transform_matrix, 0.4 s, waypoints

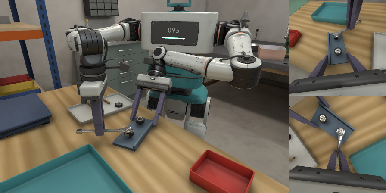R 564 -117 843, 1 0 -100, 92 39 1, 12. L 425 -26 818, 65 -4 -76, -6 -100 0, 78. Base. Camera 964 186 1175, -85 -33 -42, -36 93 0
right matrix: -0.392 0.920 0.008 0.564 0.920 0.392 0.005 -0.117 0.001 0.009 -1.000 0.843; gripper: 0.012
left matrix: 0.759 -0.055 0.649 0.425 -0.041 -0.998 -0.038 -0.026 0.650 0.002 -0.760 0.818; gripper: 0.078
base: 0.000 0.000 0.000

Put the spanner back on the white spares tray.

right matrix: -0.408 0.913 0.006 0.571 0.913 0.408 0.003 -0.138 0.001 0.007 -1.000 0.857; gripper: 0.000
left matrix: 0.760 -0.062 0.648 0.425 -0.046 -0.998 -0.041 -0.026 0.649 0.001 -0.761 0.818; gripper: 0.102
